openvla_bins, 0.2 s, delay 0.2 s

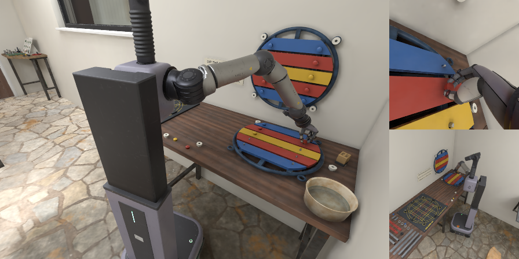R 548 55 947, 0 86 51, 99 -5 9, 15, tips 13 26 104, 20 53 105, 5 54 105, -8 36 47. Base. Camera 594, 0 -86 -51

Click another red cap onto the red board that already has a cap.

128 128 128 128 128 128 0 128 128 128 128 128 128 128 128 128 128 128 128 128 128 128
